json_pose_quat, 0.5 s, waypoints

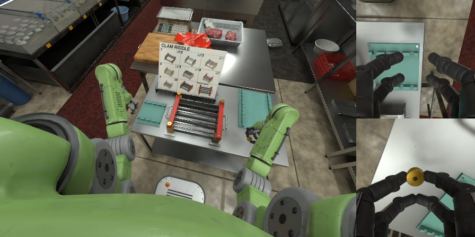R 463 -336 89, 1 -1 -100, 87 50 0, 18, tips 18 -17 146, 18 17 145, -18 5 142, -18 -6 142. L 443 385 167, 0 0 -100, 1 100 0, 34, tips 18 25 147, 18 -25 146, -18 -25 147, -18 25 147. Base. Head 13 60. Camera 98 15 787, 49 11 -87, 23 -97 0
{"right": {"position": [0.463, -0.336, 0.089], "rotation": [0.007, 0.501, 0.866, -0.003], "gripper": 0.018, "thumb": [0.018, -0.017, 0.146], "index": [0.018, 0.017, 0.145], "middle": [-0.018, 0.005, 0.142], "ring": [-0.018, -0.006, 0.142]}, "left": {"position": [0.443, 0.385, 0.167], "rotation": [0.000, -0.006, -1.000, -0.001], "gripper": 0.034, "thumb": [0.018, 0.025, 0.147], "index": [0.018, -0.025, 0.146], "middle": [-0.018, -0.025, 0.147], "ring": [-0.018, 0.025, 0.147]}, "base": [0.000, 0.000, 0.000], "head": [0.228, 1.045]}

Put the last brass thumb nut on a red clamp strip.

{"right": {"position": [0.448, -0.221, 0.128], "rotation": [0.001, 0.501, 0.866, 0.000], "gripper": 0.003, "thumb": [0.018, 0.000, 0.139], "index": [0.018, -0.007, 0.135], "middle": [-0.018, -0.006, 0.137], "ring": [-0.018, 0.006, 0.137]}, "left": {"rotation": [0.000, -0.006, -1.000, 0.000], "gripper": 0.035, "index": [0.018, -0.026, 0.146], "ring": [-0.018, 0.026, 0.147]}, "head": [0.226, 1.042]}
